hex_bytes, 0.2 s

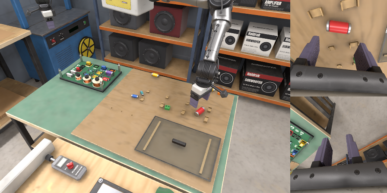R -620 516 1303, 0 100 -1, -52 1 86, 32. L 257 652 718, 0 100 1, -77 0 -64, 74. Base. Camera 744, 0 66 75, 100 0 0

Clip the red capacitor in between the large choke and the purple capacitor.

800800800800800800A978447D88FE7E9809793371800800800
